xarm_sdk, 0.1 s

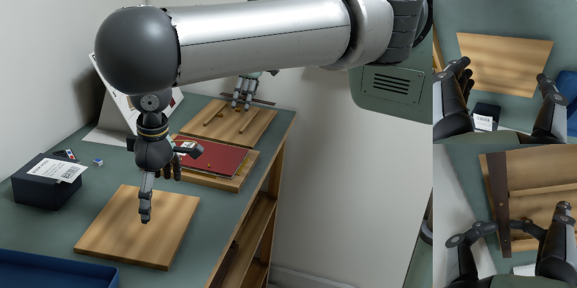R 588 -450 41, -1 3 -100, -13 99 3, 16, tips 0 -20 129, 23 91 139, 0 14 130, -23 90 139. L 429 280 111, 4 -13 -99, -31 94 -13, 118, tips 0 69 145, 23 -67 147, 0 -67 147, -23 -67 147. Base. Camera -74 935 654, 44 -77 -46, -86 -51 5
right.set_servo_cartesian([588.0, -450.2, 41.5, 178.1, -0.4, -172.3])
right.set_gripper_position(107)
right.move_thumb(0.0, -19.9, 128.6)
right.move_index(23.0, 90.6, 138.9)
right.move_middle(0.0, 13.7, 130.0)
right.move_ring(-23.0, 89.9, 139.1)
left.set_servo_cartesian([428.5, 279.7, 110.8, -172.3, 0.1, -162.0])
left.set_gripper_position(795)
left.move_thumb(0.0, 68.8, 145.1)
left.move_index(23.0, -67.1, 146.5)
left.move_middle(0.0, -66.8, 146.7)
left.move_ring(-23.0, -66.7, 146.9)
base.move(0.0, 0.0, 0.0)

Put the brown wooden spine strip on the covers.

right.set_servo_cartesian([588.2, -450.1, 41.1, 178.1, -0.5, -172.3])
right.set_gripper_position(8)
right.move_thumb(0.0, -17.6, 126.9)
right.move_index(23.0, 90.5, 138.9)
right.move_middle(0.0, 9.6, 127.9)
right.move_ring(-23.0, 87.2, 140.9)
left.set_servo_cartesian([428.7, 279.5, 110.7, -172.3, 0.1, -162.0])
left.set_gripper_position(796)
left.move_thumb(0.0, 68.7, 145.2)
left.move_index(23.0, -66.9, 146.2)
left.move_middle(0.0, -66.9, 146.6)
left.move_ring(-23.0, -66.7, 146.8)
